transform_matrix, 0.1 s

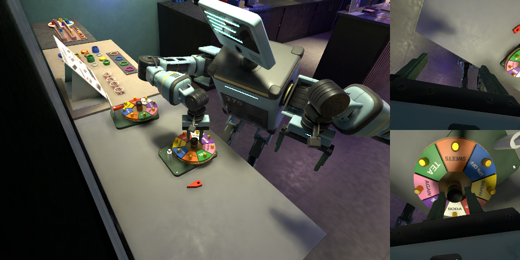R 433 -67 82, 0 0 -100, 64 -76 0, 41. L 457 329 266, 0 0 -100, 0 -100 0, 110. Base. Camera 1009 329 740, -62 -43 -65, -60 80 5
right matrix: 0.765 0.644 -0.005 0.433 0.644 -0.765 -0.003 -0.067 -0.006 -0.001 -1.000 0.082; gripper: 0.041
left matrix: 1.000 0.001 0.000 0.457 0.001 -1.000 0.000 0.329 0.000 0.000 -1.000 0.266; gripper: 0.110
base: 0.000 0.000 0.000

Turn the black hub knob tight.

right matrix: 0.374 0.927 -0.010 0.433 0.927 -0.374 0.003 -0.067 -0.001 -0.010 -1.000 0.082
left matrix: 1.000 0.001 0.000 0.457 0.001 -1.000 0.000 0.329 0.000 0.000 -1.000 0.265
